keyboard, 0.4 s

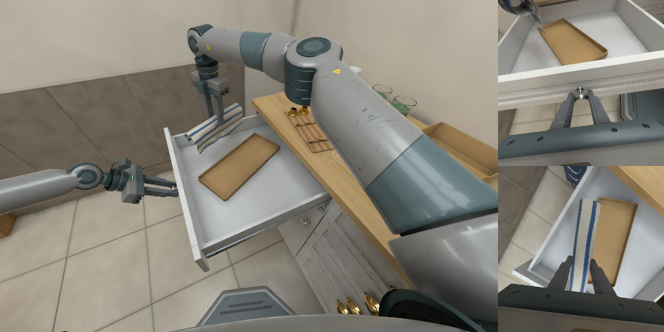R -128 413 600, 0 100 -1, 78 -1 -63, 43. L -279 573 381, 64 71 30, 41 0 -91, 34. Base. Head -6 49. Camera 608, 0 75 66, 100 0 0

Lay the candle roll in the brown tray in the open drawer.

R> d1 f92 s1 x4 L> x10
